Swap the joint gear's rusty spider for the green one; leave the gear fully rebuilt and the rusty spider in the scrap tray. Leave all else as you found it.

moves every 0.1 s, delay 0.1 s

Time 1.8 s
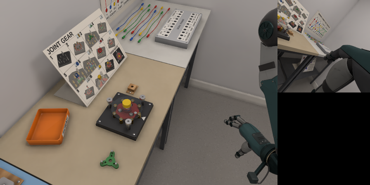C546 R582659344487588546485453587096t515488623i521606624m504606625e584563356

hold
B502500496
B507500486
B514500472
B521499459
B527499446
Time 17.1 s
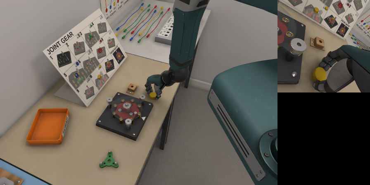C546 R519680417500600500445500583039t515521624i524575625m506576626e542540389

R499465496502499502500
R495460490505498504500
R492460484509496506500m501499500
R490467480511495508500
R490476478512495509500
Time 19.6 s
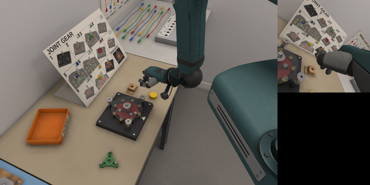C546 R512655404479595525439468573000t542568588i517562628m505549596e536527382

Rt486485496i500494498m501497491
Rt492493497m500499494
R501501500t496499496m500500495
R501507500t498500497
R500514500t499500498
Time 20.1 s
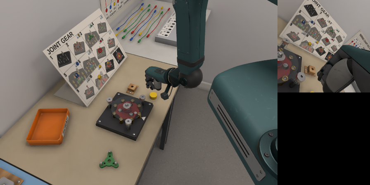C546 R512655404479595525439468573000t522544582i517547624m506543575e536527382

R500520500
R500523500i500502501
R501521500i500502501
R499516499
R492508499500498500500
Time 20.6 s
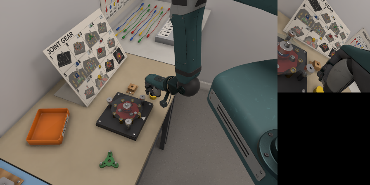C546 R512666404479595525439468573000t522544581i518547624m506543575e535537383

R484502498501497500500
R483500495500496500500
R485500491500496500500
R489500485500496500500
R494500481500496500500i500495499
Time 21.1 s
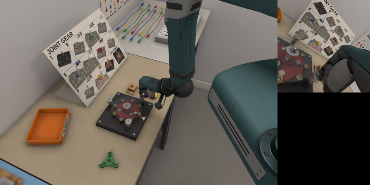C546 R505667403478594524435467569000t522544581i516554626m506543575e532539380

R500500481499497500500
R505500483499498500500i501492498
R510500487i501491498
R512500492500501500500i501491497
R512500501500502500500i500498499
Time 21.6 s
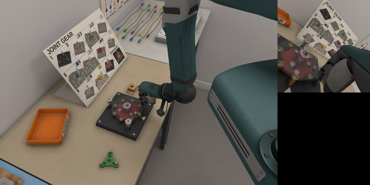C546 R506667395477595523433468566000t522544581i517547624m506543575e529539377

R512501509500504500500i500502501
R511500514500504500500i500502501
R508500516500504500500
R502499516500503500500i500502500
R496500515i499503501
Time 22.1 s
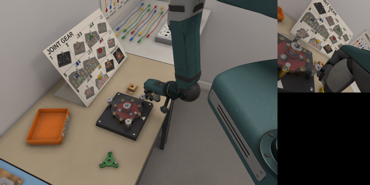C546 R511667400478595524437468571000t522544581i518545623m506543575e532540381

R491500510i499502501
R488500505500499500500i499504502
R486499499500497500500i499506502
R484499493500496500500
R483500486500496500500i499506502
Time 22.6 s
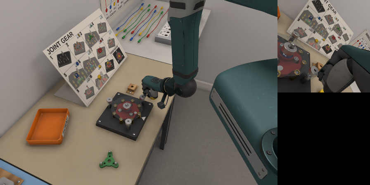C546 R508667404478595524437468570000t522544581i517549625m506543575e533539381

R490501479500496500500i500501500
R500500479500497500500i500499500
R506500484500498500500i500498499
R509501489i500497499
R511501493500501500500i501493498
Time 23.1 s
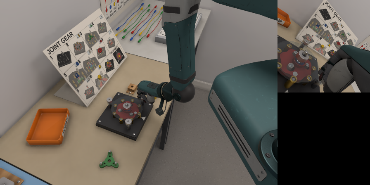C546 R505667396477595523432467566000t522544581i516554626m506543575e529539377

R512500501500503500500i500497499
R513500509500504500500i501497499
R511500514500504500500
R508500516500504500500i500498500
R501500516500503500500
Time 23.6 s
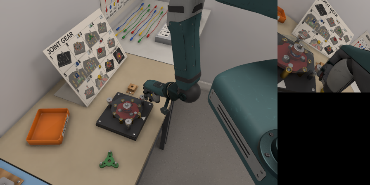C546 R511667399478595524436467570000t522544581i518546624m506543575e532540380

R496500515i499500500
R492499510
R488499504500499500500i499503501
R486499498500497500500i499505502
R484500492500496500500i499506503
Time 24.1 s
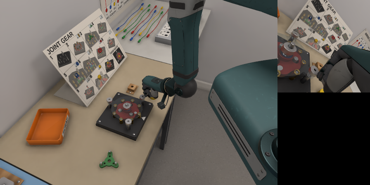C546 R509667404479595524437468571000t522544581i518541622m506543575e533539382

R482500486500496501500i499507503
R481500480500496501500i499507502
R497502498500501498500i500501500 B500500500
Ri500499500
R514502509i500498499
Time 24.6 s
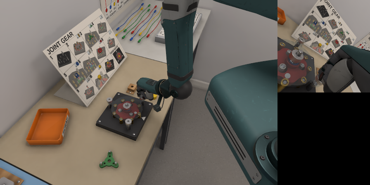C546 R505666402480595525435468569000t522544581i516556627m506543575e531538379

Ri501493498
Ri501490497
R497499498i501492498
R497498501i501493498
R500492502i502490497
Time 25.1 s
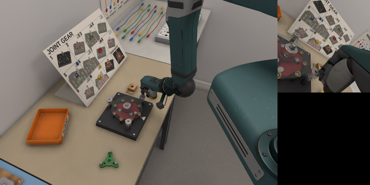C546 R508667404480595524436469570000t522544581i516553626m506543575e533538381

R502484500500500501500i501495498
R506485499500501501500i501495498
R514496500500504501500i500501500
R517508501499504501500i500501501
R511515500
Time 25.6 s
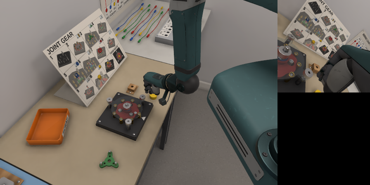C546 R512662404480595525439468572000t521543581i518544623m506543575e535534382

R503514500i499502501
R500508500i499503501
hold
hold
hold
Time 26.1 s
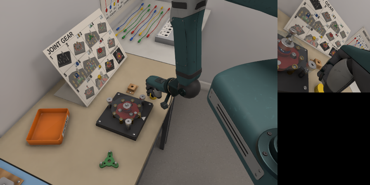C546 R513667404480595525440468573000t522544581i517547624m506543575e535539383

R489500499500498500500
R479500498500496500500
R479499496501495500500
R485499492500496500500
R489500485500496500500
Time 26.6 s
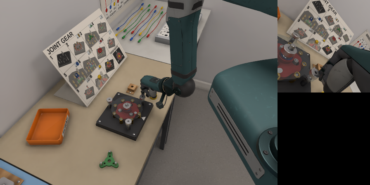C546 R507667404478595524436467570000t522544581i516552626m506543575e533538381

R493500480500496500500
R499501480500497500500i501494498
R505501482499498500500i502490497
R510500487
R511499493500501500500
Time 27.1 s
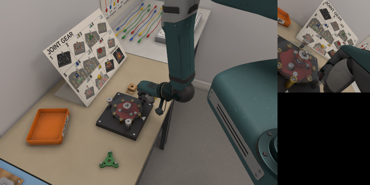C546 R505667396477595523432468566000t522544581i518546624m506543575e529539377

R512500502500502500500
R512501509500504500500
R511500514500505500500
R509500516500504500500
R503500516500503500500
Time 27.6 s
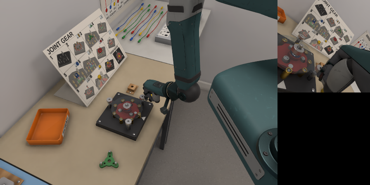C546 R511667399478595524436468570000t521543581i518545623m506543575e532539380

R496500514
R492499510
R489499505500499500500i499503501
R486499499500497500500i499505502
R483499493501496500500
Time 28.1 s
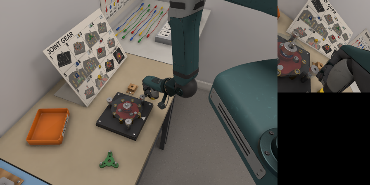C546 R509667404479595524437468571000t521543581i518542622m506543575e533538382

R482499486501496501500i499505502
R495500497500500499500i499507502 B500500500
R494501499500501499500i499507502 B500500501
R494500498
hold
